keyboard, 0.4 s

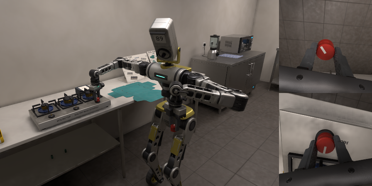R -359 612 1420, 0 100 0, -42 0 -91, 35. L 163 532 847, 0 100 0, 53 0 -85, 35. Base. Camera 702, -1 37 93, 100 3 0

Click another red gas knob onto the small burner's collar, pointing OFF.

R> r8 s1 x35 L> x10
